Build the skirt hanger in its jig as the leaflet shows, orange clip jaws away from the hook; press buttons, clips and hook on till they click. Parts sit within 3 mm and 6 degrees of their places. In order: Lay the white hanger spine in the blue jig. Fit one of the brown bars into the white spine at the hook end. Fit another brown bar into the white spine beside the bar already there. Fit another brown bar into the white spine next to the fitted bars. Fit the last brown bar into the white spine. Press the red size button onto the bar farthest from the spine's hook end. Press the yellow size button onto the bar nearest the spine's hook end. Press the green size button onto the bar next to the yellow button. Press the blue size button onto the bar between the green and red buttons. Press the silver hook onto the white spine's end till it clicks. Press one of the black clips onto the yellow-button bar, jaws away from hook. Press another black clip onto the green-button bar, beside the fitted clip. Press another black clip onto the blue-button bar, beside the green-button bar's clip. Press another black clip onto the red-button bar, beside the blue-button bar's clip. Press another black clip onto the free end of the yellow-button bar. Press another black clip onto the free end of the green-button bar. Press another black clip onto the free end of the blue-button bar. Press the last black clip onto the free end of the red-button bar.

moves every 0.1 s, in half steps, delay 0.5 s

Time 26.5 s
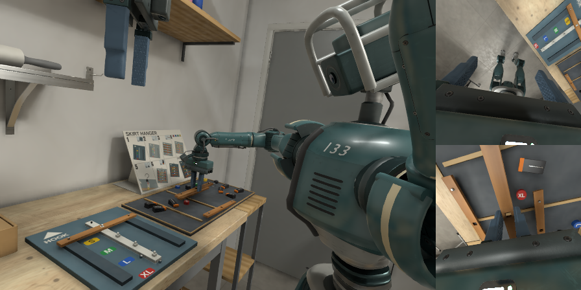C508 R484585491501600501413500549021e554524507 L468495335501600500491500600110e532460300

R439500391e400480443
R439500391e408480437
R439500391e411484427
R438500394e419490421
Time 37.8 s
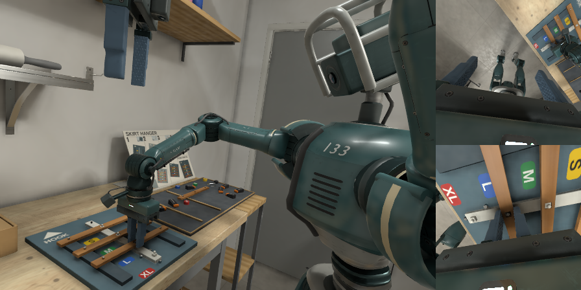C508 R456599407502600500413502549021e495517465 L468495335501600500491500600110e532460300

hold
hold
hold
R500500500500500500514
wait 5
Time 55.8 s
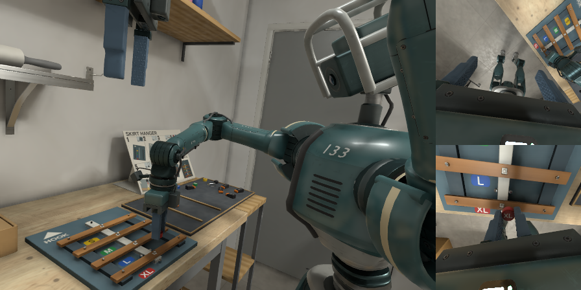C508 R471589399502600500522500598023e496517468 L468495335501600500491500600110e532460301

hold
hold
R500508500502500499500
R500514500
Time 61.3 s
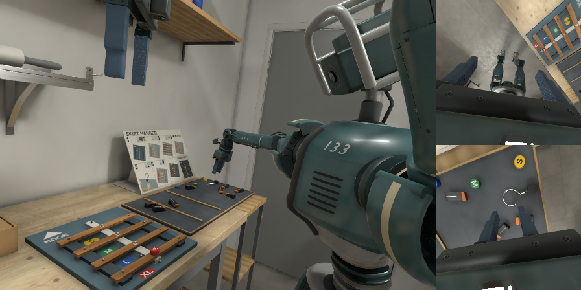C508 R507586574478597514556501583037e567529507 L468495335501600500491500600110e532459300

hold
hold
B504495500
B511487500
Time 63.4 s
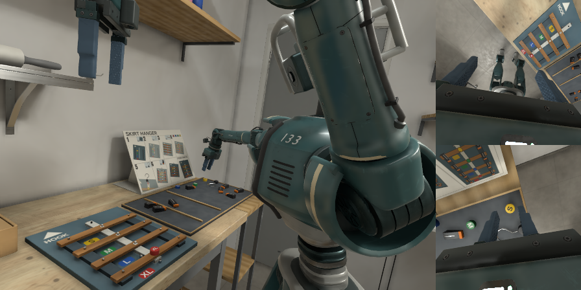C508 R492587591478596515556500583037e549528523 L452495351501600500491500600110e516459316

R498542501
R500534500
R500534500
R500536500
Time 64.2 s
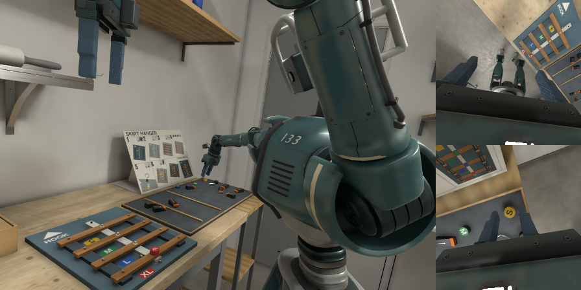C508 R491599591477596515557501582037e546528523 L452495351501600500491500600110e516459316

R500500500
R500502500500500500477
R500500500
hold
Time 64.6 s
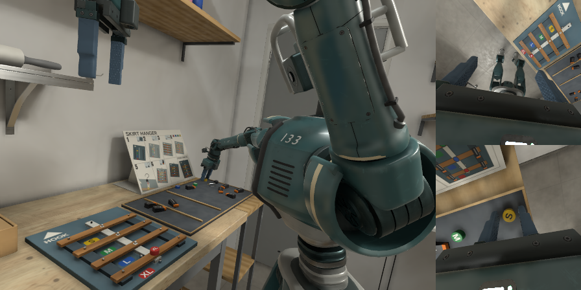C508 R491602591477596515557501582037e543527523 L452495351501600500491500600110e516459316

hold
hold
hold
hold
hold
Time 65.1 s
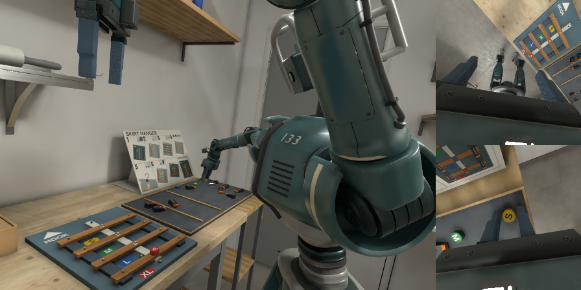C508 R491602591477596515557501582024e543527523 L452495351501600500491500600110e516459316

R500478500e514494502
R498452494500502500500e530492502
R492434476500506500500e550498502
R484422459500512500500
R473432435500516500500
R460460405500518500500
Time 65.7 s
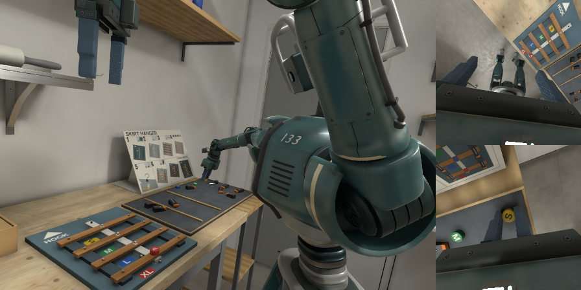C508 R491600591476596515557501582023e544527523 L452495351501600500491500600110e516459316

R451484387500518500500e534500494
R450496379498518501500e512506499
R449500378498518501500
R448502376498520501500
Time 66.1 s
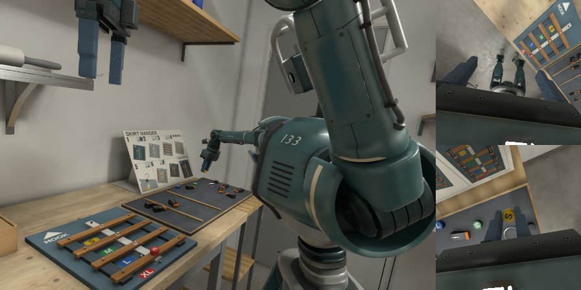C508 R487584579479596518564500577023e556526523 L452495351501600500491500600110e516460316

R450502379497520500500
R450502377497518500500
R451500381497518500500
R451500381498520501500
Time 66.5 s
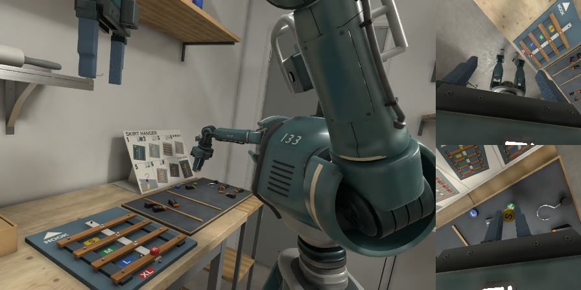C508 R478583556481596521573500568023e560526522 L452495351501600500491500600110e516459316

R450500379498520501500
R451500381497518500500
R452500378499518498500
R451500381500520500500e396486474 Le502500499
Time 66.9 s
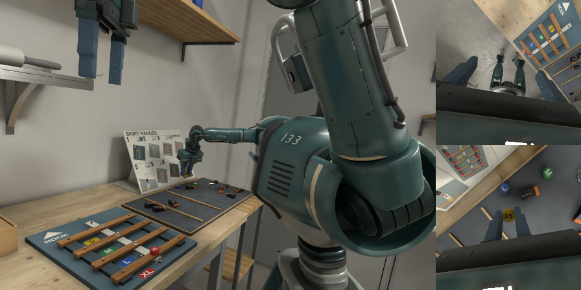C508 R467583530484596523582500557023e550524523 L452495351501600500491500600110e516459316

R451500381498520501500
R451498381498520501500
R454502381499520498500
R453500380500518500500
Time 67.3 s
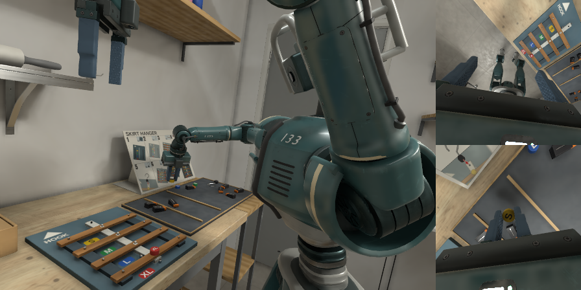C508 R455583500489596525590500543023e531522521 L452495351501600500491500600110e516459316

R453500380498518501500e402494422
R452500378498520501500e409482411
R453500380498520501500
R450498379498518501500
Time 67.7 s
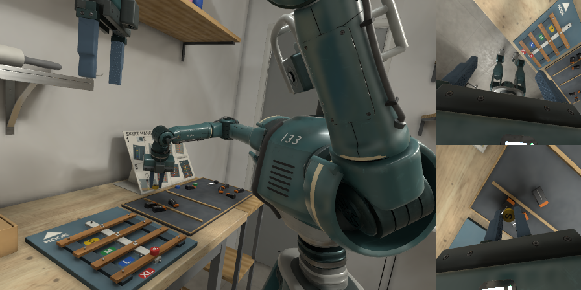C508 R446583476492596526595499530023e506520511 L452495351500600500491500600110e516459316

R453506380500518500500
R456520387500518500500
R467534414498514501500
R483544455498508501500
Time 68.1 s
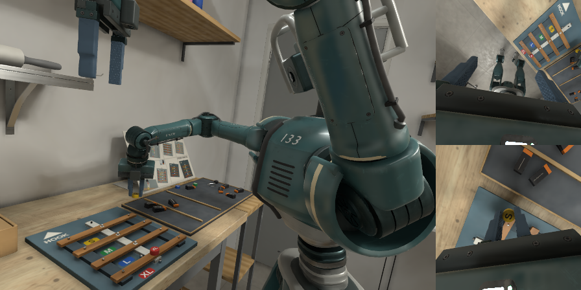C508 R435583450496596527599500516023e486518491 L452495351501600500491500600110e516460316

R493536488
R499516498
hold
R500500500
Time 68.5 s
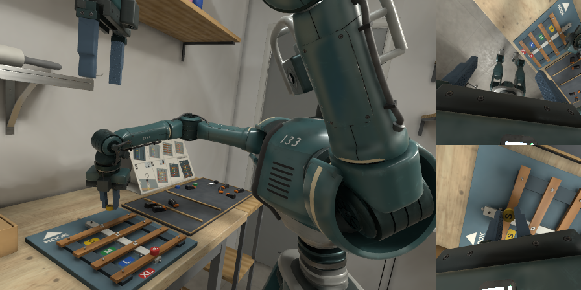C508 R426588425501596527600499502023e474521468 L452495351501600500491500600110e516460316

hold
R498506501
R498514501
R497516500
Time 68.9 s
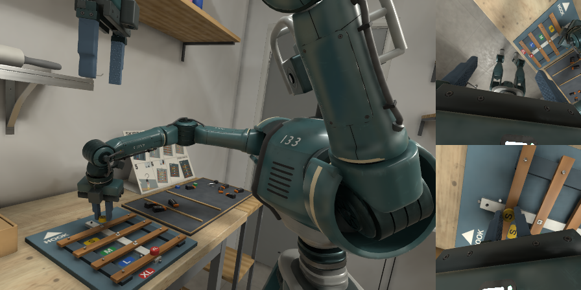C508 R425592424500596527600499501023e473524466 L452495351501600500491500600110e516460316

R497514500
R498522501
R500534503
R501542504
hold
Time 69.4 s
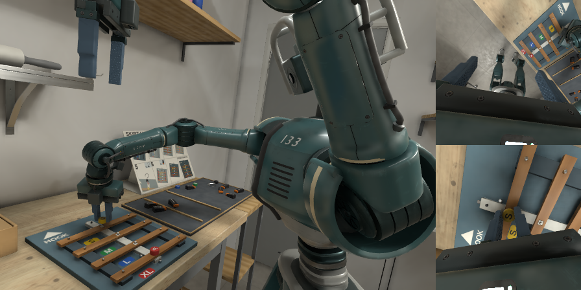C508 R425594424500596527600499501023e473525465 L452495351501600500491500600110e516460316

hold
R500516503
R498504501
R500502500
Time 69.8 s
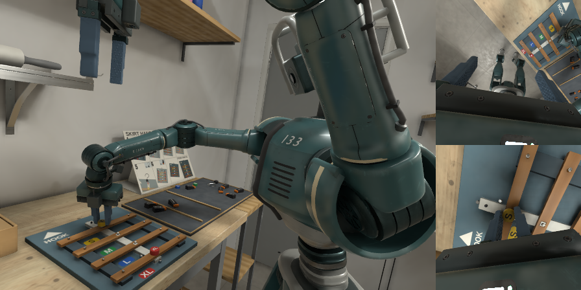C508 R425596424500596527600500501023e473527464 L453495351500600500491500600110e516460316

R500502500500500500514
hold
hold
hold
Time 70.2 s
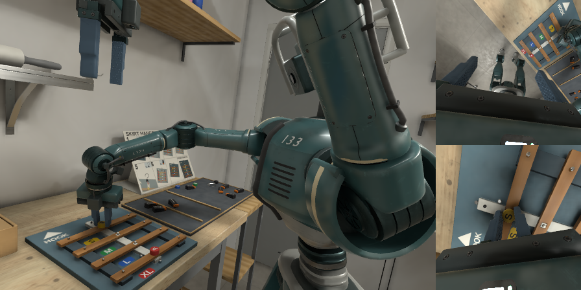C508 R425596424500596527600499501023e473527465 L453495351500600500491500600110e516460316

R500498500
hold
hold
hold
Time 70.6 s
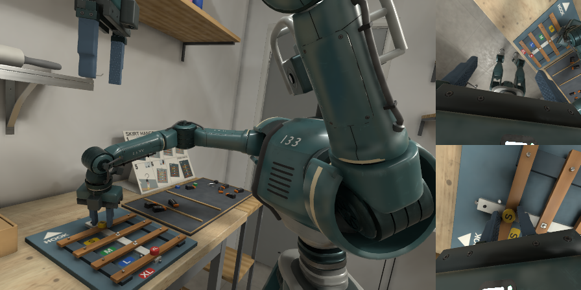C508 R425597424500596527600499501037e473527465 L452495351501600500491500600110e516460316

R501478502
R503454508
R515440539497498500500
R529442574496498501500
R540462601494498499500e546472606
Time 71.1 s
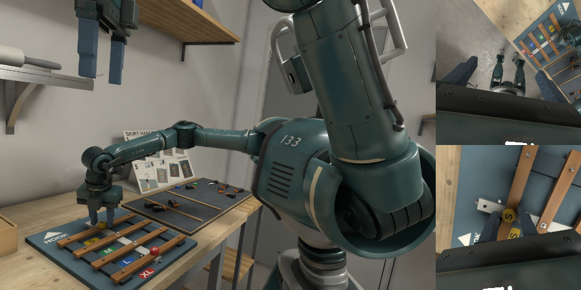C508 R425596424500596527600499501037e473526465 L452495351501600500491500600110e516460316

R545486611494498499500 Le500494497
R546498616494498499500e571494605
R547502617493498498500
R546500616493498498500
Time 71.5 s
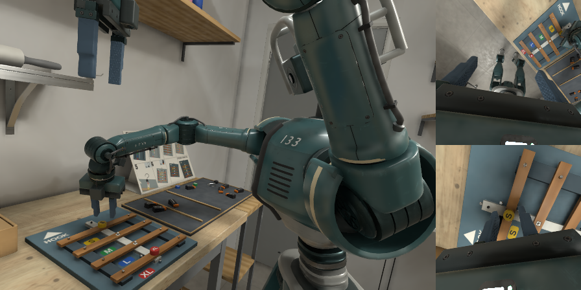C508 R427586430500597526600500502037e477520476 L452495351501600500491500600110e516460316

R547502617494498499500
R547500613494498499500
R547500617494498499500
R547500617494498499500
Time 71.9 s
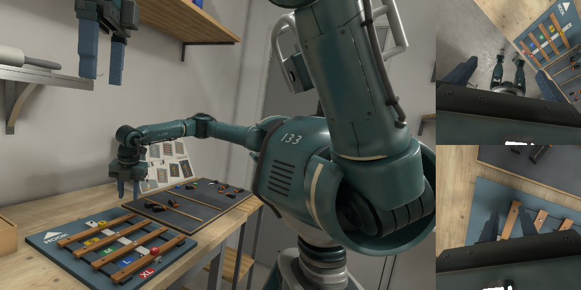C508 R438583458499598520600500504037e492519499 L452495351501600500491500600110e516459316

R548502615494498499500
R547502617494498499500
R547500617494498499500
R548500615494498499500
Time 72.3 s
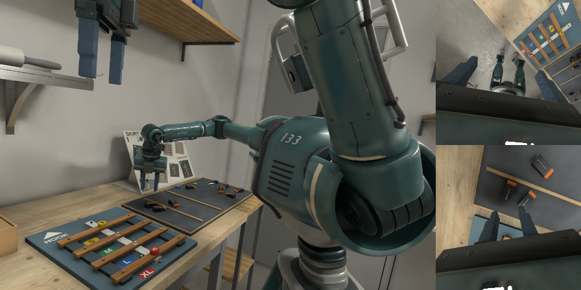C508 R447583481499599516600500506037e513520515 L452495351501600500491500600110e516459316

R548500615494498499500
R547500617494498499500
R547500617494496499500
R547502617494496499500e527508499
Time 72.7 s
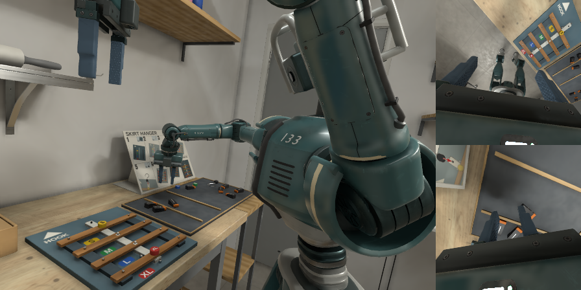C508 R458583507499599511600500507037e533522521 L452495351501600500491500600110e516459316

R548504615494498499500e512508499
R545510611496498498500e496502498
R542520601496498498500e484498499
R527534565497498500500e482500499
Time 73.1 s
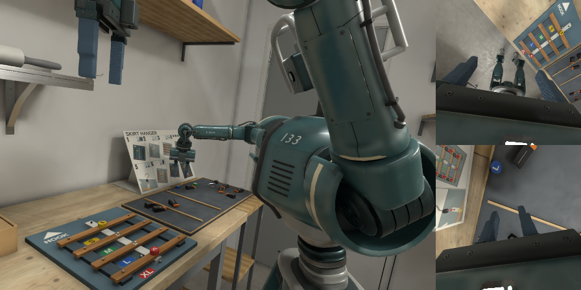C508 R468583532499600505600501509037e545523523 L452495351501600500491500600110e516459316

R510542530
R503528510
hold
R499500498500500500500
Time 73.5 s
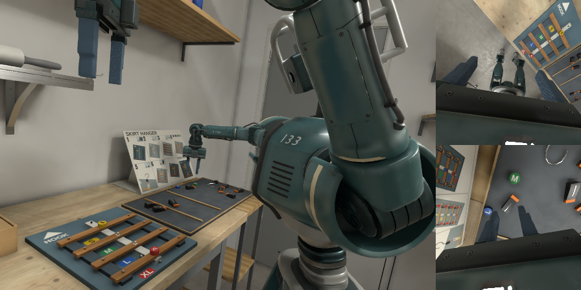C508 R480586560500600500599500511037e545523523 L453495351500600500491500600110e516459316

hold
R499504498
R499520498500498500500
R499538498
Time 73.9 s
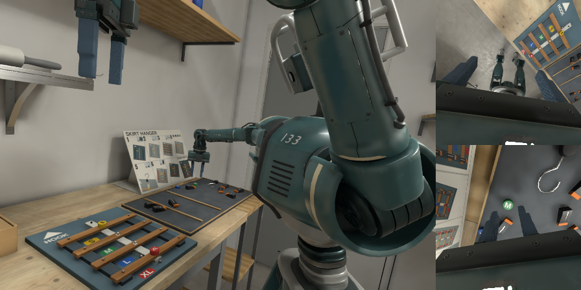C508 R481591564500600499599501511037e543524523 L452495351501600500491500600110e516459316

R499544498
R499540498
R499530498
R500518500
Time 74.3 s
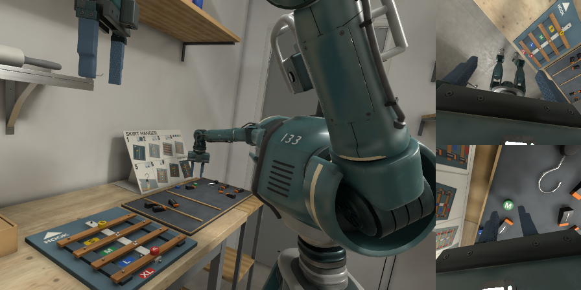C508 R481594564500600499599500512037e542524523 L452495351501600500491500600110e516459316

hold
hold
R500500500499500498478
hold
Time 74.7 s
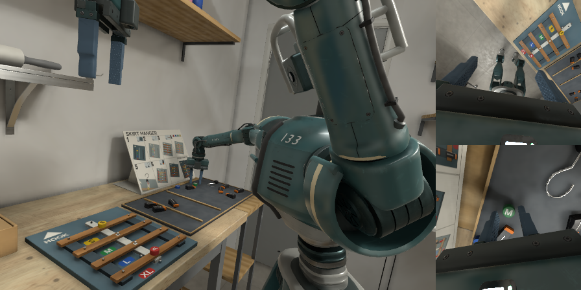C508 R481602563500600499599500512037e539524522 L452495351501600500491500600110e516459316

hold
hold
hold
hold
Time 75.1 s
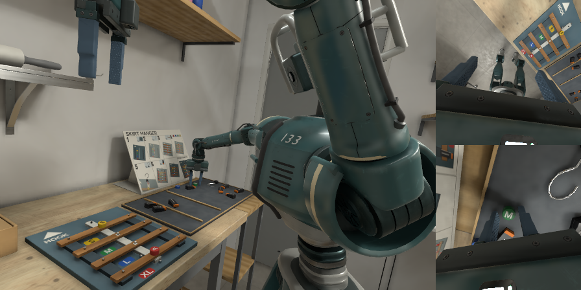C508 R481603563500600499599500512032e539524522 L452495351501600500491500600110e516459316

R500476500500498500500
R499448496500496500500
R494422472500486500500
R486414443500474500500
R474436411500468500500
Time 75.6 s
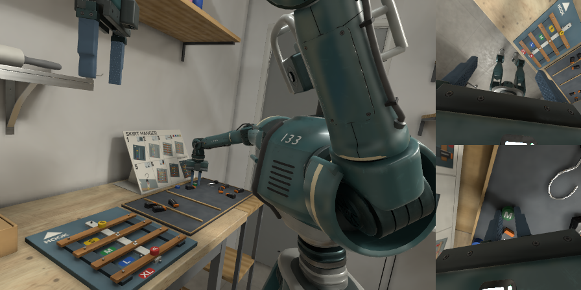C508 R481602563500600498599500512023e538524522 L452495351501600500491500600110e516459316

R467468384498468501500e516504498
R465490373497468500500e502506499
R464498371499466498500e489502499
R463500370499464498500
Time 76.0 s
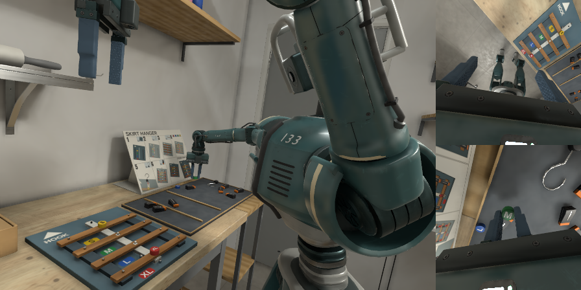C508 R479586555500600499597500526023e545523523 L453495351501600500491500600110e516459316

R463502370497466500500
R464502368498466501500
R466502370498466501500
R465500373497466500500
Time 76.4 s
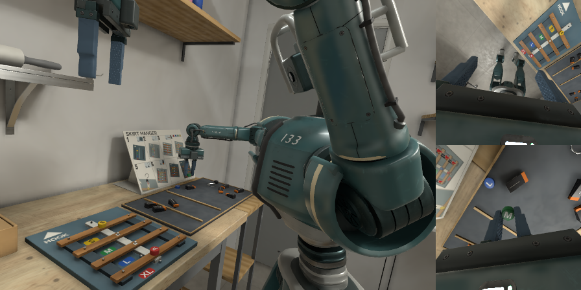C508 R472583531500600500588500547023e547524523 L452495351501600500491500600110e516459316

R464500371499466498500
R464500371500468500500
R464500371498468501500e410486468 Le498500501
R465500376498466501500e407484458
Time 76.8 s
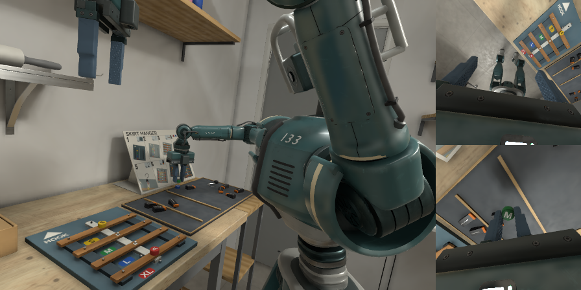C508 R463583499500600499571500571023e537522522 L453495351501600500491500600110e516459316

R465498373500466500500e405486449
R465500373499468498500
R464500371498466501500
R465500373498466501500
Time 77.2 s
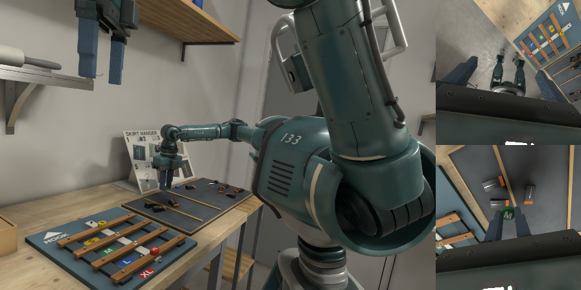C508 R457583474501600499554500584023e518521517 L452495351501600500491500600110e516459316

R465502376498468501500
R468512376500468500500
R470524389500470500500e440504405
R481540426498476501500e462512434
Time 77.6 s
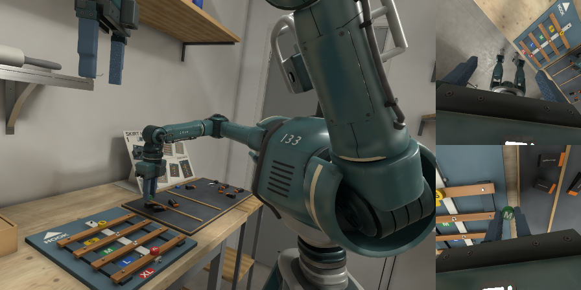C508 R448583442501600500526500596023e496519503 L452495351501600500491500600110e516459316

R490546470500486503500
R496532495498494501500
hold
hold
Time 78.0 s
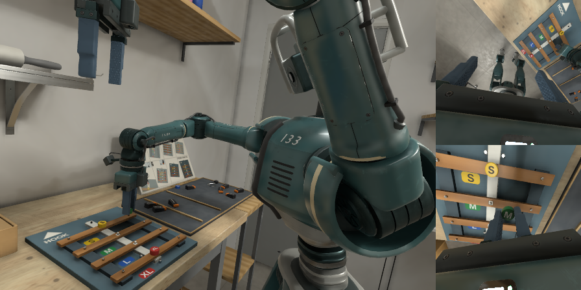C508 R441587416502600500503500600023e480519482 L452495351501600500491500600110e516460316

hold
R500506500
R498514501
R500518500502500499500
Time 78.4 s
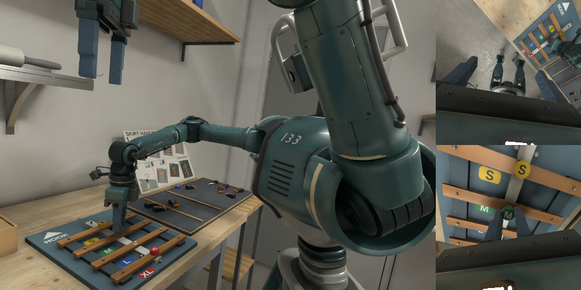C508 R441592415501600499499501600023e478522478 L452495351501600500491500600110e516459316

R500518500
R501526502
R501538502
R501542502
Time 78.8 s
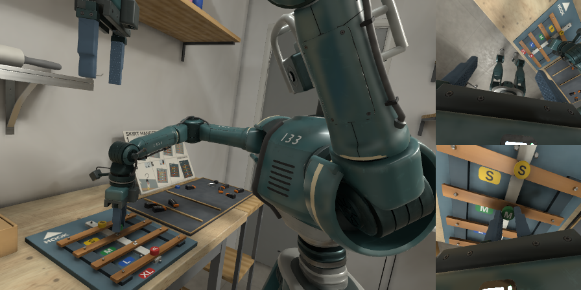C508 R440594415501600499499501600023e478523478 L452495351501600500491500600110e516459316

hold
hold
R500514500
R500502500
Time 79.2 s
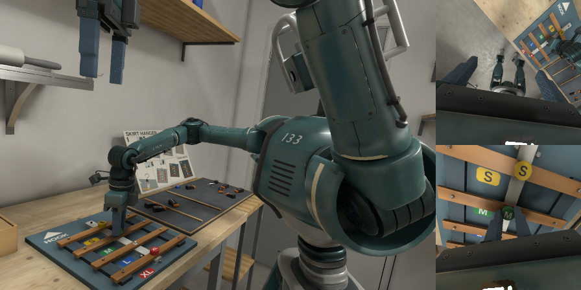C508 R441597415501600500499500600023e478525477 L453495351500600500491500600110e516459316

R500500500
R500500500500500500514
hold
hold
hold
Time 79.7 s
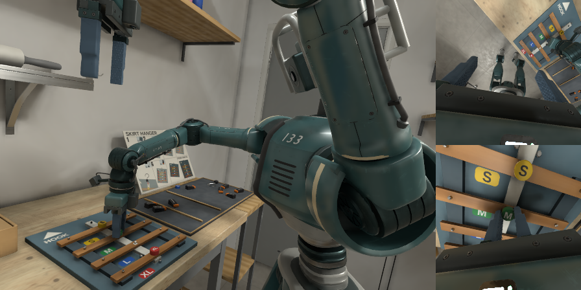C508 R441597415502600500499500600023e478525477 L452495351501600500491500600110e516459316

hold
hold
hold
hold
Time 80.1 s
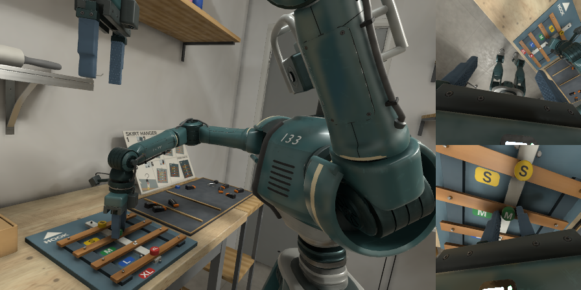C508 R441597415501600500499500600037e478525477 L452495351501600500491500600110e516459316

R501500502
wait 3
R500478500
R500454507
R505440536498506501500
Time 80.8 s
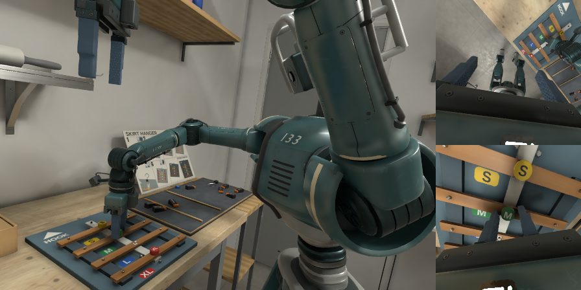C508 R441597415502600500499500600037e478525478 L452495351501600500491500600110e516459316

R512440571500512500500
R516460599500514500500
R518484615499514498500
R518496622499514498500
R520500621500514500500e575496574
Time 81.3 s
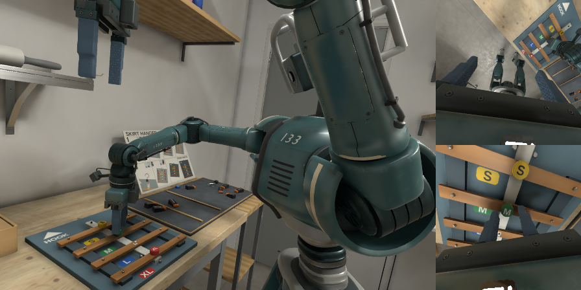C508 R441590417501600500500500600037e480521482 L452495351501600500491500600110e516459316

R520500621500514500500
R521500623502516499500
R520500621502514499500
R520502624500514500500
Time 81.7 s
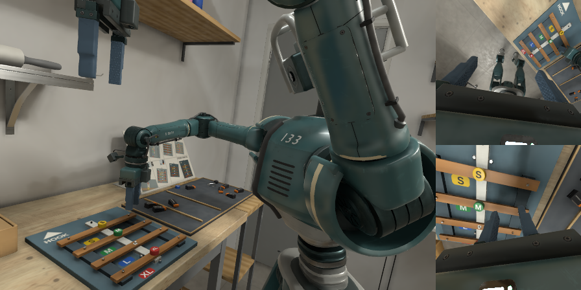C508 R445583443501600499512501599037e493519500 L452495351501600500491500600110e516459316

R520502621500516500500
R520500621503516500500
R520500621503514500500
R519500619500514500500
